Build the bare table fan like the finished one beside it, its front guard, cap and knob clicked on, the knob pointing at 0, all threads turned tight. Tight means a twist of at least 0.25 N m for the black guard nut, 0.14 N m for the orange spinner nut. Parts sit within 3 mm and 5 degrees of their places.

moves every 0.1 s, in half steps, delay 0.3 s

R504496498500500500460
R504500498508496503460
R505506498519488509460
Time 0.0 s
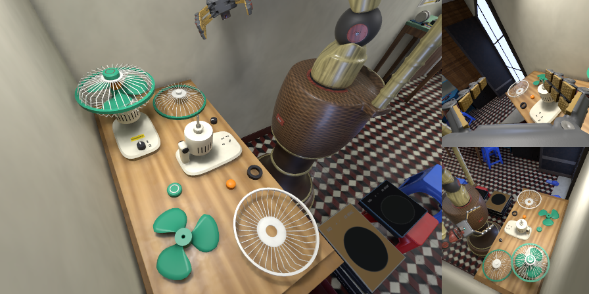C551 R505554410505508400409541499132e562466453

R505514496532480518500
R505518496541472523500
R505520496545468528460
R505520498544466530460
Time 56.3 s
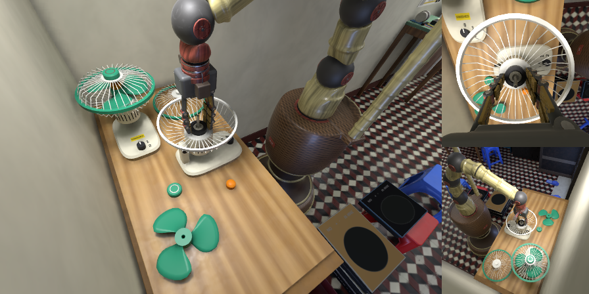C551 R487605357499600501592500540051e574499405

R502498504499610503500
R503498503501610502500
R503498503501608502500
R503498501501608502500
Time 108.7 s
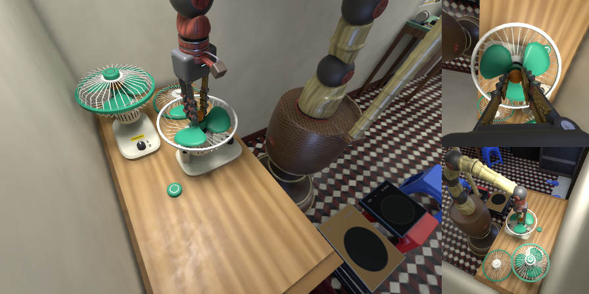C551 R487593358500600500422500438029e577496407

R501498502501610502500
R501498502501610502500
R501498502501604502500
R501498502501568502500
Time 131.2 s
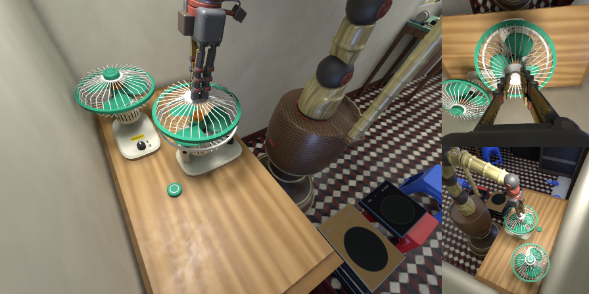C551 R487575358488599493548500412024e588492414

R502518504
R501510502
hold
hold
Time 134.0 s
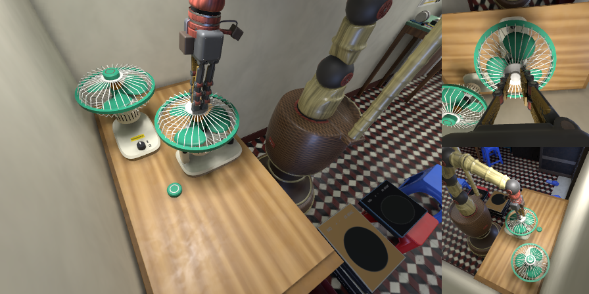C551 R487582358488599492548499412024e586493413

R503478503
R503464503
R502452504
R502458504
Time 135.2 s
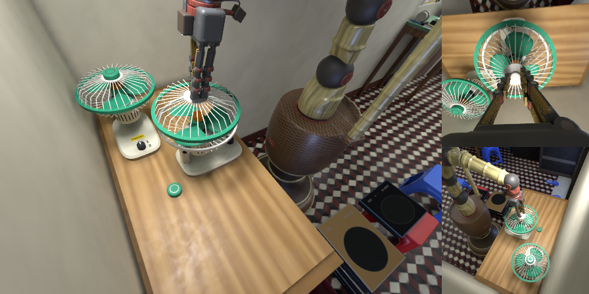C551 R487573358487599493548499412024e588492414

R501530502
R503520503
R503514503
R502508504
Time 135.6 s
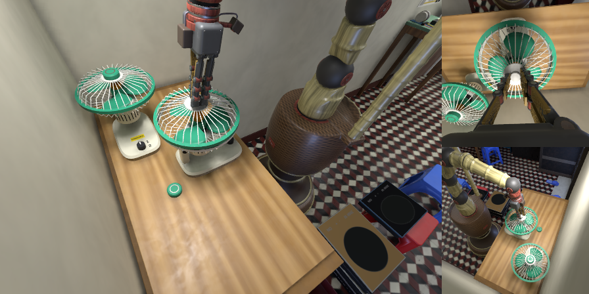C551 R487580358489599493547499412024e586493413

hold
hold
R499508503
R499514503
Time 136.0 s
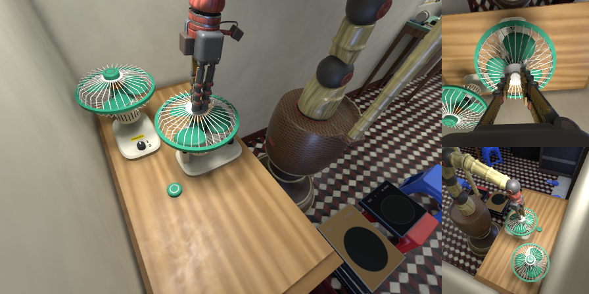C551 R488583358488599493547499412024e586493413

R499522503
R499528503
R499534503
R498538501501500497500
hold
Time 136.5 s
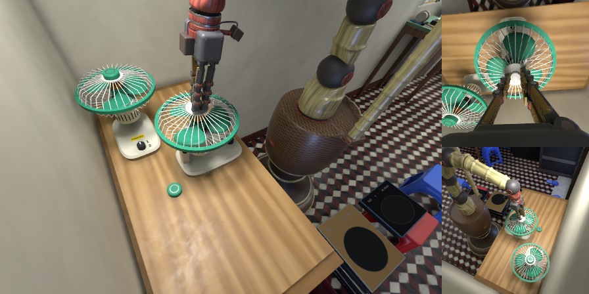C551 R488583358488599493547499412024e586493412

hold
hold
R499522503
R499512503
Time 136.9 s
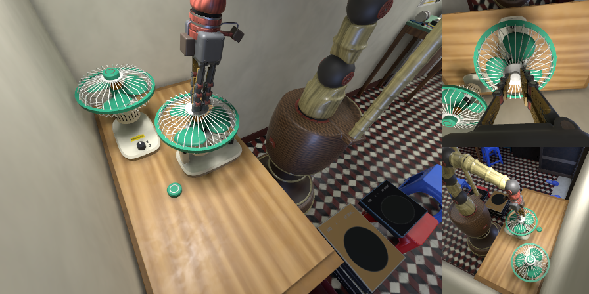C551 R488583358488599492547499412024e585494412

R499502503
R499496503
R500492504
R502490504
hold
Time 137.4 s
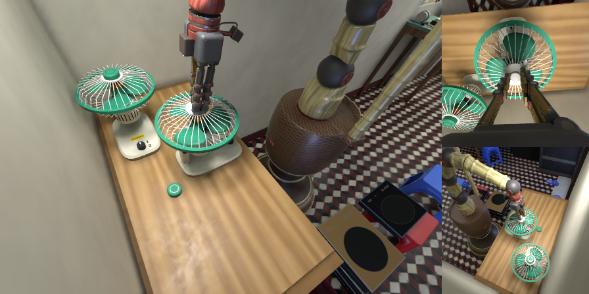C551 R488583358489599493547499412024e585494412

hold
hold
R500490504498500501516
hold
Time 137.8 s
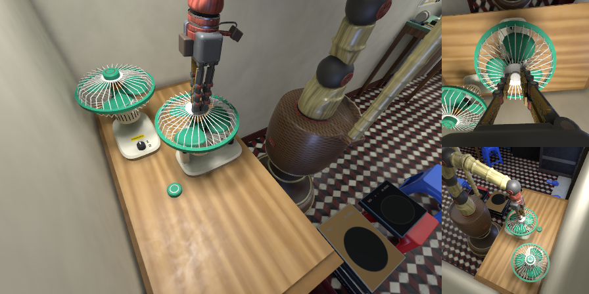C551 R488583358489599493547499412024e586494412

hold
hold
hold
hold
hold
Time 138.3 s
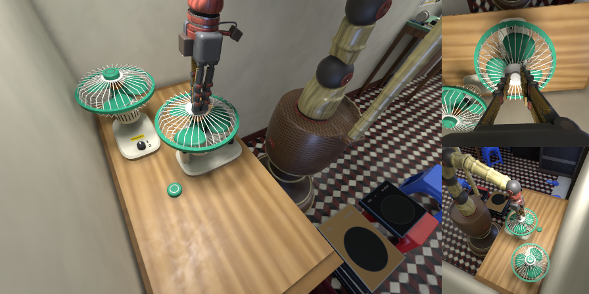C551 R488583358490599493547499412024e586493412

R502496504500500500500
hold
hold
R503498501
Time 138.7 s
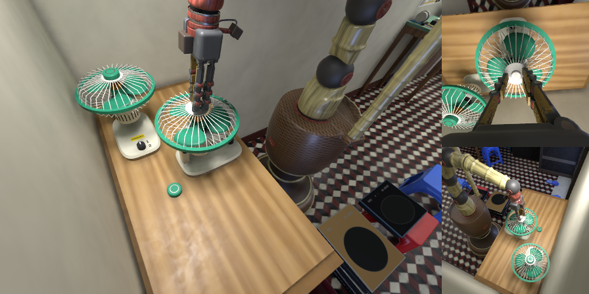C551 R487582358489599493547499412038e586493413

hold
hold
hold
R501466502500506500500
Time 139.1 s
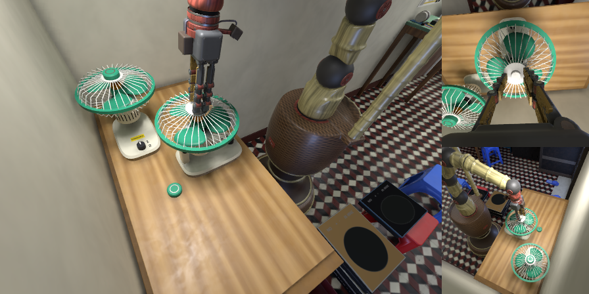C551 R487583358489599493547499412040e586493412

R498438496502514499500
R486436465501528497500
R471464432502540495503
R458490403503550492500
R454502393504558494505
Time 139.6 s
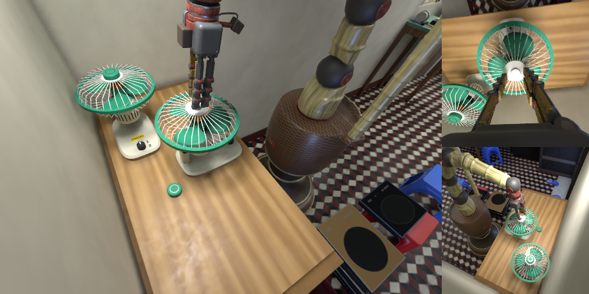C551 R487577358489599494543499410040e586493412

R458510396505566496500
R462516405505574496508
R467524421505578498500
R470532434506580499504
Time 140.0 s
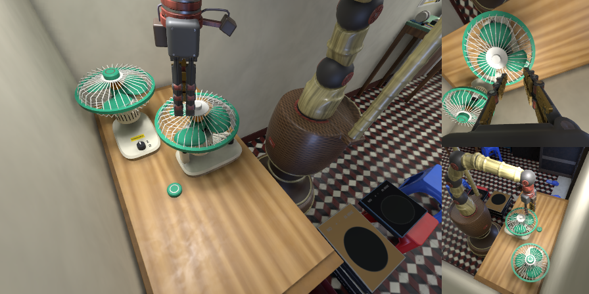C551 R480573340493600499512500401041e573500400

R480540450507580501500
R484544464507580501500
R487552475508578503503
R488560483509578505506
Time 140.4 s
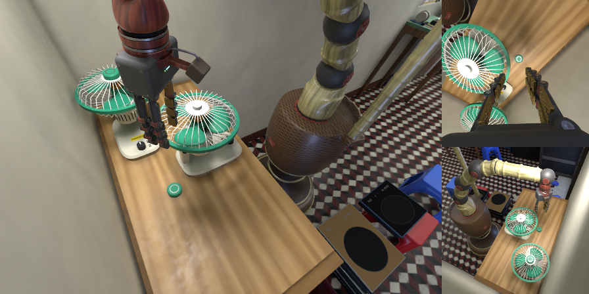C551 R472577323497600507460505408053e558513384

R492574493510578507500
R495582498510576508500
R495596504512574508500
R496606511513572509500
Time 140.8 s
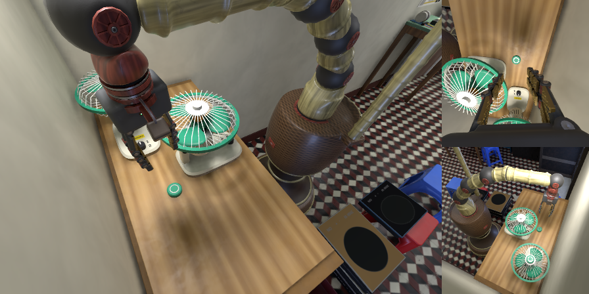C551 R469588317501599513418509444059e550525375

R497616517511568510500
R499612522509560509500
R502596523508546507500
R503574521506534508500
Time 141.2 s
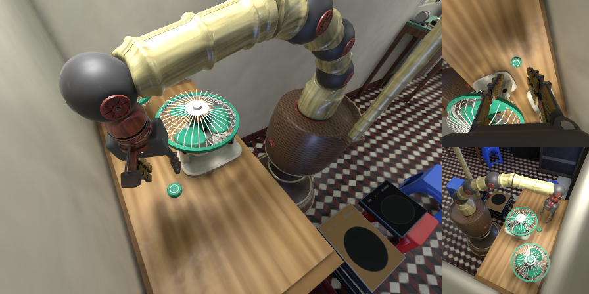C551 R468608316505598520400507494058e545534370

R503542512502520505500
hold
hold
hold
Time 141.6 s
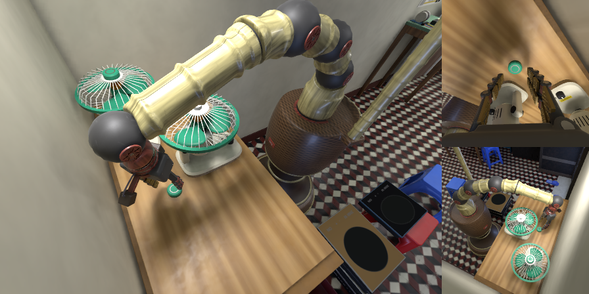C551 R467629320508597524404501529059e543540369

hold
R505518506500498500500
R507538510
R508550514
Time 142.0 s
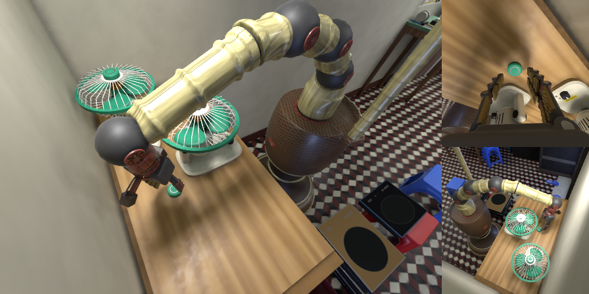C551 R467631321508597524405500532058e542540369

R506542513
R506534513
R504522509
R502510505
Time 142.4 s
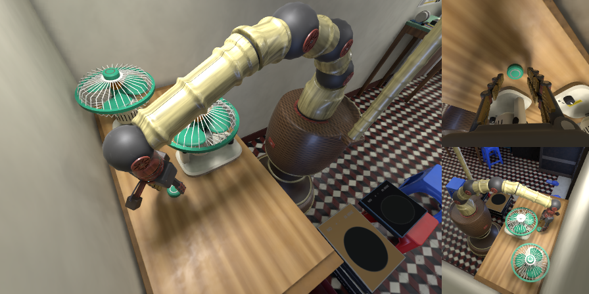C551 R468637322508597524405500531059e542541369

hold
hold
R501494502500500500483
hold
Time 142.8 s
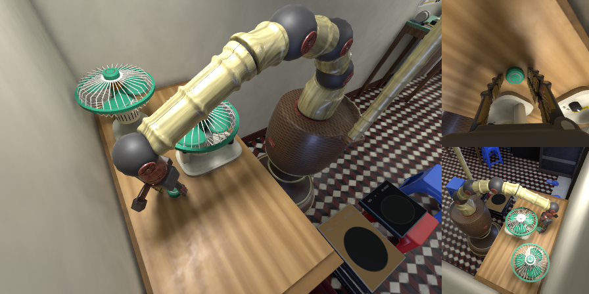C551 R469643323508597524405500531059e542542370

hold
R503496503
hold
hold
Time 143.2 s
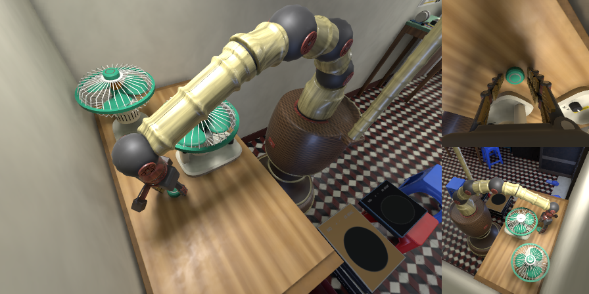C551 R468643323508597524405500531058e542542369

hold
R502496504500500500493
hold
hold
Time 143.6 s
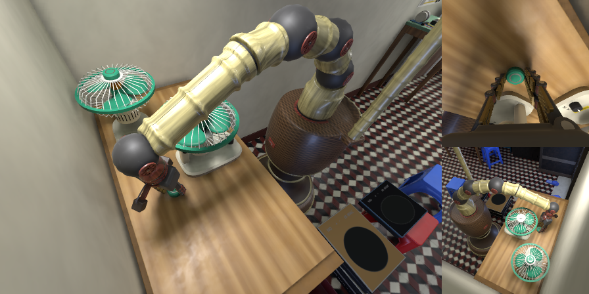C551 R469643323508597524405500531046e542542370

hold
hold
hold
hold
R501468502498496501500
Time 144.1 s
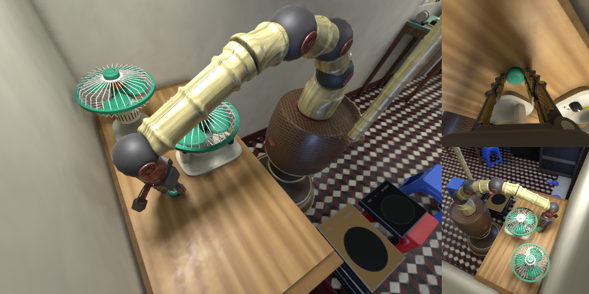C551 R469643323508597524405500531046e542542370

R502436499498490501500
R499404492495474498500
R498394481492458497500
R492388473491448495500
R493388470491444495500
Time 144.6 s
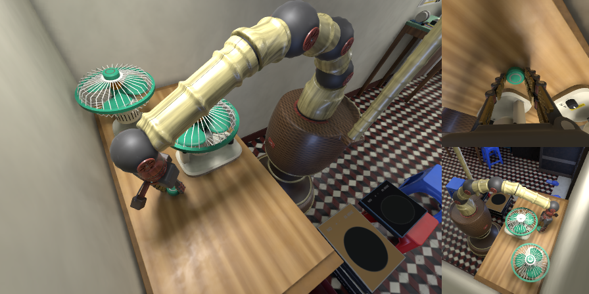C551 R468638323507597524404500528046e543539370

R495386474492436497500
R497384479490430498500
R502390490493426499500
R504402500494424501500
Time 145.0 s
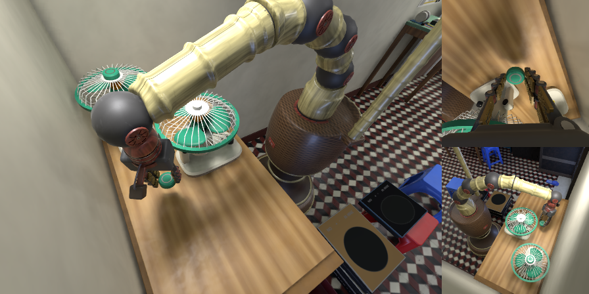C551 R467617318502598520400503495046e547533371

R509418509496424502500
R511424519496424502500
R518430536497424503500
R526434552500424504500
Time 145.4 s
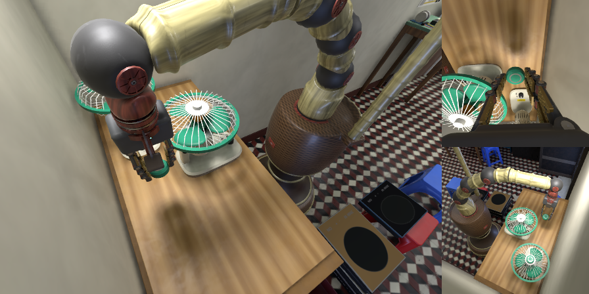C551 R467595315493599514416502446046e552524374

R535438574501426508500
R542444589502430510500
R547454600503440507500
R549462599503452507500
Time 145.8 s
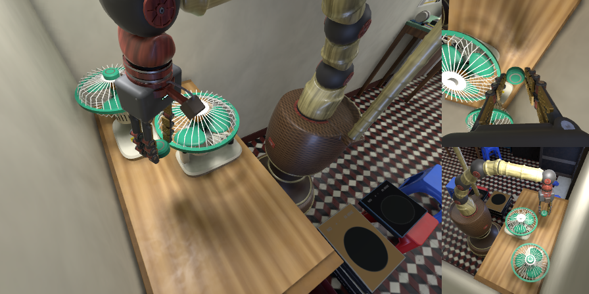C551 R470581321485599506455499411046e562511384

R542474589504464505500
R536484571504476505500
R522496543503488501500
R507504516
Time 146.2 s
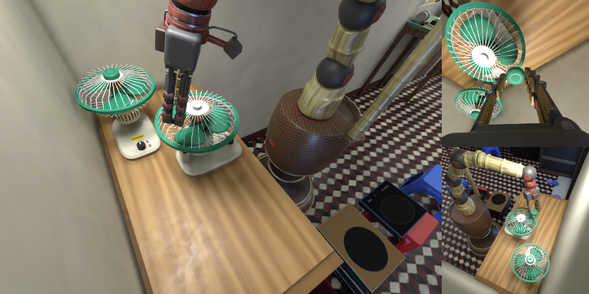C551 R479572339477597499496498400046e580497402

R500508504
hold
R502500504
hold
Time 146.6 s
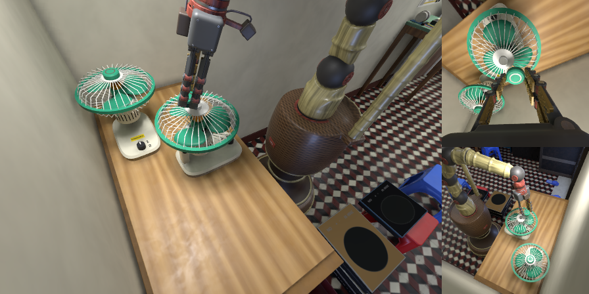C551 R484571349475597498508500400046e588493409

hold
hold
hold
hold
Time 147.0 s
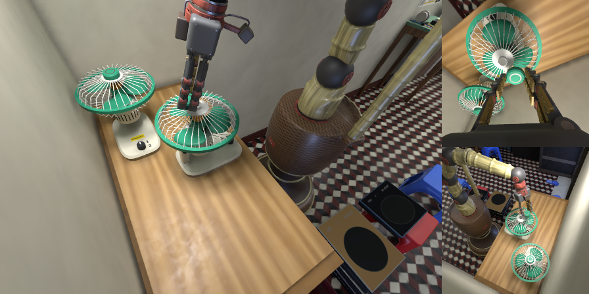C551 R483572349475597498508500400046e587493409

R513496520
R524498539
R529506550499498503500
R525516546
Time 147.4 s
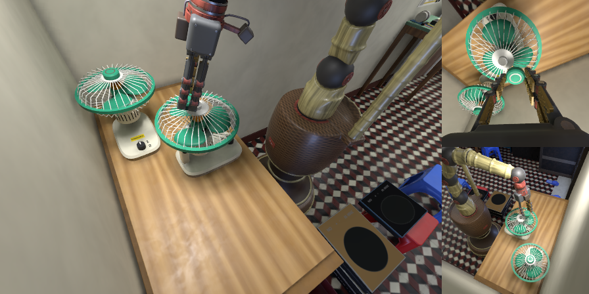C551 R483572349475597498508500400046e587493409

R514530527
R505534511
R499530503
R501522502
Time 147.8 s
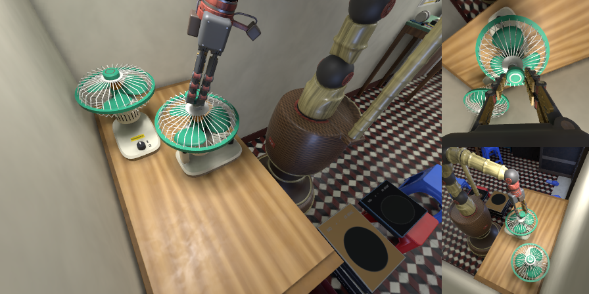C551 R488574357474596497509500400046e594491415

R503516503
R503520503
hold
hold
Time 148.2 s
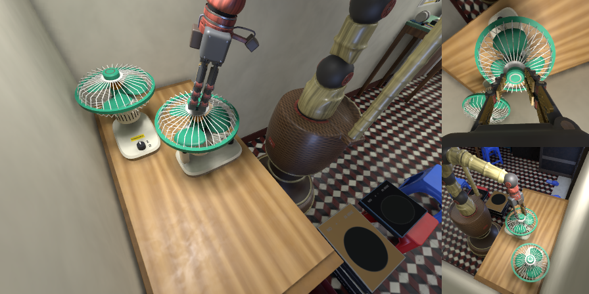C551 R488580357474597498508500400046e593492414

R499510503
R499516503
R499522503
R496526502
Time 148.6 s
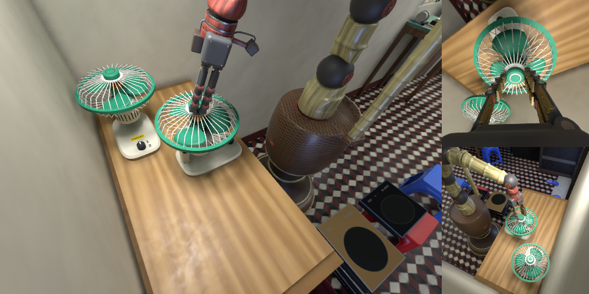C551 R489582358474596498508500400046e593492414

R496530502
R496532502
R496530502
hold
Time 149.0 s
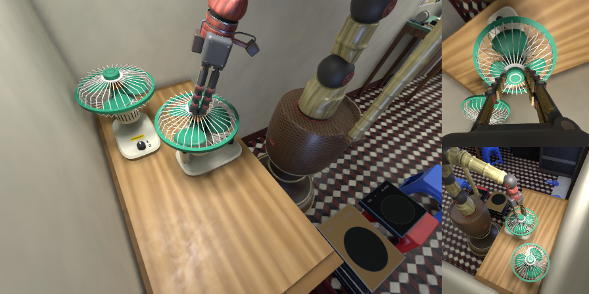C551 R489582358473596497508500400046e593492414

hold
R496520502
R498510501
R499502503
R501496502
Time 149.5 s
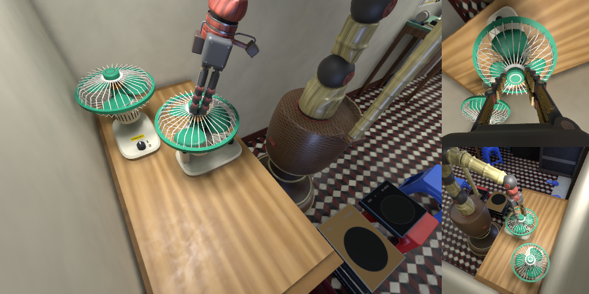C551 R489583358473596497508499400046e592492414

R501494502
R501492502
hold
hold
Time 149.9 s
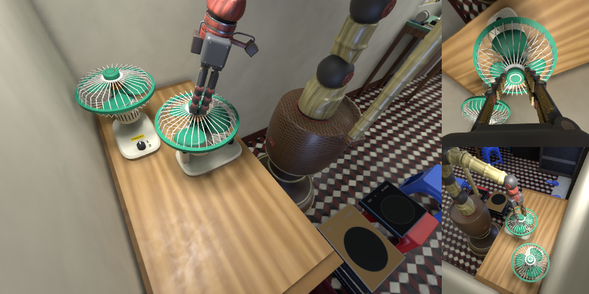C551 R489583358475597497508499400046e593492414

hold
R501492502501500502514
hold
hold
hold
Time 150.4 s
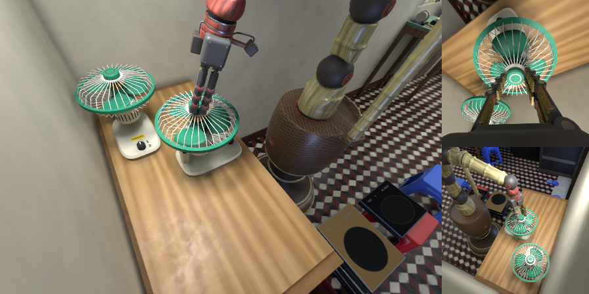C551 R489583358475597497508499400046e593492414

hold
hold
R502482504
R502456504
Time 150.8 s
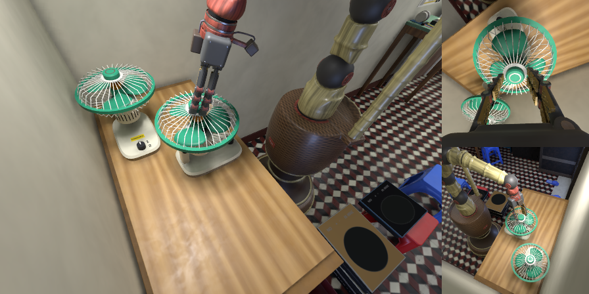C551 R488582357474597498508500400060e593492414

R512434508498494501500
R527426516497486503500
R542434525497476508500
R550450528496468511500
